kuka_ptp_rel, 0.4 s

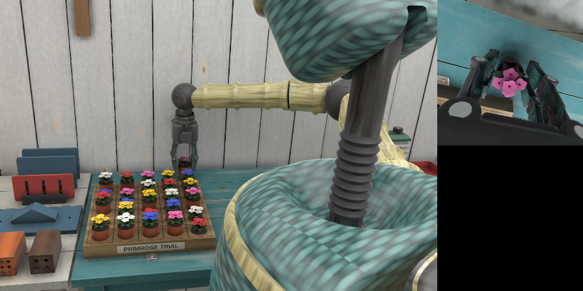R joints 106 42 69 81 103 82 -119, 873 -295 904, 0 0 -100, -43 -90 0, 46. Torso joints 545. Base. Camera -198 382 1475, 74 -56 -37, -59 -81 5

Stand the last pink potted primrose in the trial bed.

PTP_REL {A1 -0.14, A2 -0.01, A3 -0.04, A4 -0.09, A5 -0.02, A6 -0.09, A7 -0.07}
GRIP(35.1)
